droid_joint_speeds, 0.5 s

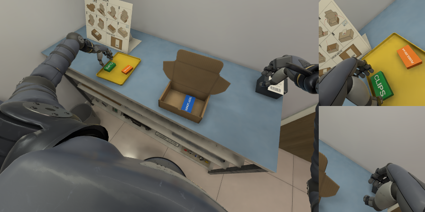R joints 41 33 -24 126 29 -95 43, 547 -173 1081, 28 14 -95, 96 0 28, 30, tips 15 24 125, 21 69 125, 4 70 126, -12 70 122, -28 72 109. L joints 26 61 -14 59 76 -54 -27, 546 621 860, 0 -1 -100, -100 1 0, 62, tips 15 -8 124, 21 -85 125, 4 -85 125, -12 -86 122, -27 -87 109. Torso joints 715. Base. Head 26 60. Camera 110 29 1410, 45 22 -87, 44 -90 0

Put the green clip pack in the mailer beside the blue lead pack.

[0.00, 0.00, 0.00, 0.00, 0.00, 0.00, 0.00, 0.69, 0.000, 0.000, 0.000, 0.000, 0.000, 0.000, 0.000, 0.000, 0.000, 0.000, 0.000, 0.000, 0.000, 0.000, 0.000, -0.02, -0.11, -0.01, -0.13, -0.02, 0.12, -0.12, 0.12, 0.000, 0.018, 0.000, 0.000, -0.018, 0.000, 0.000, -0.018, 0.000, 0.000, -0.019, 0.000, 0.000, -0.018, -0.006, 0.000, 0.000, 0.000, 0.000, 0.00, 0.00]
